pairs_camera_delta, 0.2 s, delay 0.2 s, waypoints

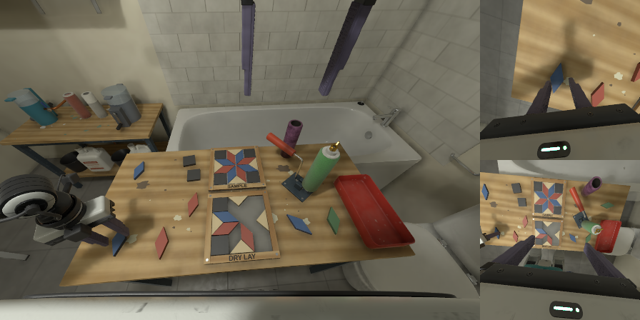R 83 -132 287, 0 64 77, 100 0 0, 128. L -378 231 484, 0 65 76, 87 -38 32, 46. Base. Head 0 50. Camera 565, 0 -64 -77

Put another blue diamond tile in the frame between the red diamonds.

R: position x=+0 y=+0 z=-1 rotation rx=+0.0 ry=+0.0 rz=-0.1 | L: position x=-8 y=+3 z=+4 rotation rx=+0.0 ry=-0.2 rz=+0.2 | base forward=-1 left=+0 turn_left=+0.0 | head pan=+0.1 tilt=-0.1
